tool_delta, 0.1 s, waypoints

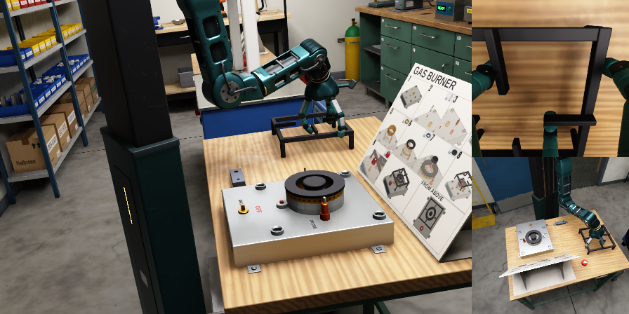R 211 464 1316, 1 100 0, -45 0 -89, 100, tips 0 -68 153, 61 35 154, -32 19 151. Base. Camera 523, -4 37 93, 99 11 0

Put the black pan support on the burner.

R501499497500500500485t500538497i451471493m529483486 B500500500
